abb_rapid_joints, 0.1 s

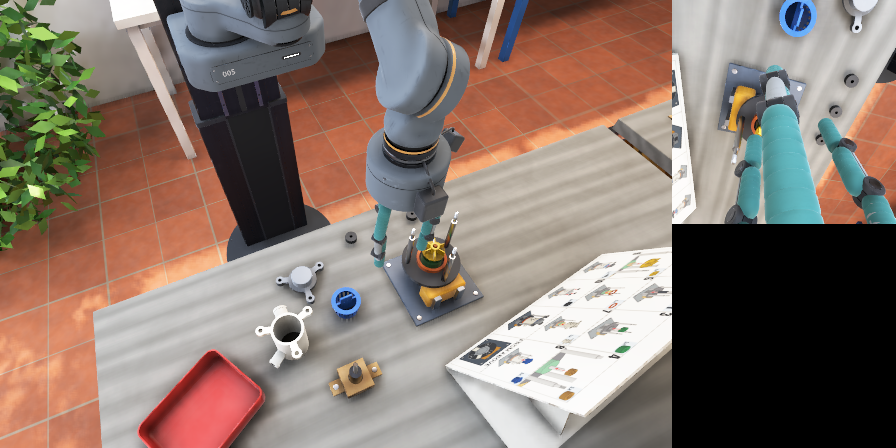R joints -33 29 39 91 -16 58 19, 600 115 1042, 0 -1 -100, -50 -87 1, 70. Torso joints 884. Base. Camera 894 -88 1581, -55 20 -81, 39 92 -4
MoveAbsJ [-33.4,29.1,39.5,90.9,-16.2,58.1,19.4], vmax, fine, tool0;
g_MoveTo 70.2;
Set_torso [884.4];
Set_base [0.0,0.0,0.0];

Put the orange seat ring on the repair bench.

MoveAbsJ [-36.9,26.4,40.7,88.6,-16.3,59.4,24.9], vmax, fine, tool0;
Set_base [0.0,-0.1,0.0];
